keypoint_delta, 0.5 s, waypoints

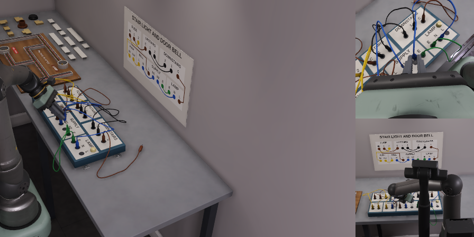R -379 1062 1412, 65 76 -6, -10 0 -99, 11. Base. Camera 1168, 5 59 80, 100 -9 0

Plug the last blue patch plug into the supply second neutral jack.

R489532492510487508517487529 B500500500
